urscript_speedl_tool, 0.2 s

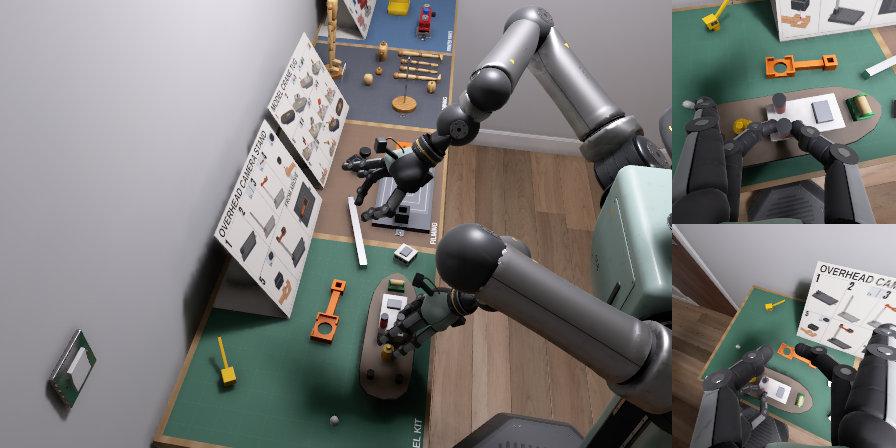R 64 803 832, -69 70 -18, -26 0 97, 24, tips 0 -22 144, 23 99 132, 0 20 146, -23 102 129. L 155 1067 756, -65 73 24, 40 6 91, 11, tips 0 15 144, 23 -84 143, 0 -14 146, -23 -79 145. Base. Camera 1188, 1 72 70, 100 -1 0

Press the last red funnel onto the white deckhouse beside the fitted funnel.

speedl(in_tool([0.000, 0.000, 0.000, 0.00, 0.00, 0.00]), a=5) # right
rq_move(206) # right
set_thumb([0.000, 0.000, 0.000]) # right
set_index([0.000, 0.000, 0.000]) # right
set_middle([0.000, 0.000, 0.000]) # right
set_ring([0.000, 0.000, 0.000]) # right
speedl(in_tool([-0.007, 0.000, 0.014, 0.00, 0.00, 0.00]), a=5) # left
rq_move(254) # left
set_thumb([0.000, 0.000, 0.000]) # left
set_index([0.000, 0.000, 0.000]) # left
set_middle([0.000, 0.000, 0.000]) # left
set_ring([0.000, 0.000, 0.000]) # left
set_base([0.000, 0.000, 0.00])
